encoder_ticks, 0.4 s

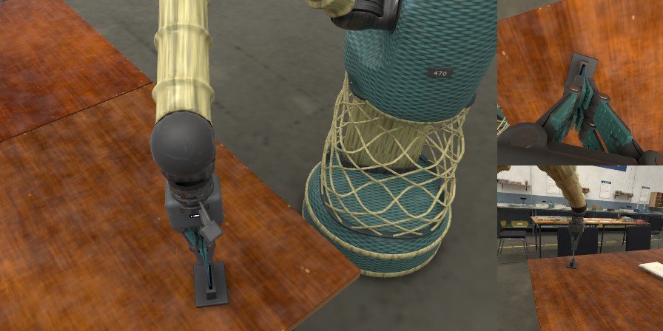R joints 138 43 22 82 -47 -69 -5, 810 -493 858, -1 5 -100, 26 -97 -5, 0. Torso joints 420. Camera 1241 -371 1486, -71 -8 -70, -12 99 1
3620,2534,2296,2982,1516,1261,1990,0,420

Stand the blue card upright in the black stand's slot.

3616,2534,2294,2985,1515,1269,1991,0,420
